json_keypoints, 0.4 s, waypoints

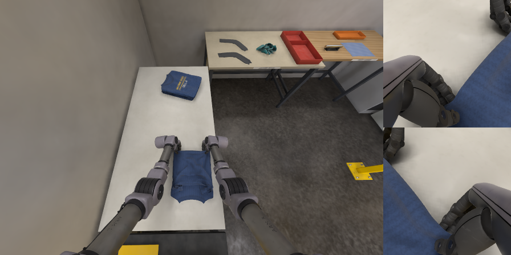R 501 -98 19, -40 12 -91, 86 39 -33, 11, tips 15 30 125, 21 56 126, 5 56 126, -12 55 121, -30 56 109. L 501 102 20, -41 -12 -91, -86 38 34, 12, tips 15 -31 126, 21 -59 126, 5 -57 126, -12 -56 122, -30 -56 109. Base. Head 0 63. Camera 223 0 956, 45 0 -89, 0 -100 0
{"right": {"points": [549.7, -112.0, 128.1, 487.8, -104.0, 24.5, 514.4, -92.0, 14.1], "thumb": [15.2, 30.1, 124.9], "index": [21.2, 56.2, 126.5], "middle": [5.0, 56.1, 125.5], "ring": [-11.5, 55.4, 121.5], "little": [-29.9, 55.8, 109.3]}, "left": {"points": [549.7, 115.6, 128.5, 487.2, 107.9, 25.1, 514.5, 95.7, 14.4], "thumb": [15.1, -31.1, 125.6], "index": [21.4, -58.7, 126.4], "middle": [5.0, -57.0, 125.8], "ring": [-11.6, -56.4, 121.5], "little": [-30.0, -56.1, 109.4]}, "base": [0.0, 0.0, 0.000], "head": [0.002, 1.101]}

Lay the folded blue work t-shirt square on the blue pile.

{"right": {"points": [547.6, -113.0, 125.8, 486.9, -103.6, 22.2, 503.8, -95.8, 14.9], "thumb": [15.4, 35.4, 124.7], "index": [21.0, 49.0, 125.7], "middle": [5.0, 47.7, 126.0], "ring": [-11.3, 48.1, 121.6], "little": [-28.6, 49.2, 109.4]}, "left": {"points": [547.2, 116.8, 125.6, 486.1, 107.3, 22.3, 503.0, 99.5, 15.0], "thumb": [15.1, -36.1, 124.6], "index": [21.2, -52.8, 126.0], "middle": [5.0, -46.7, 125.6], "ring": [-11.4, -49.0, 121.6], "little": [-28.3, -48.0, 109.5]}, "base": [-0.1, 0.0, 0.000], "head": [0.001, 1.101]}
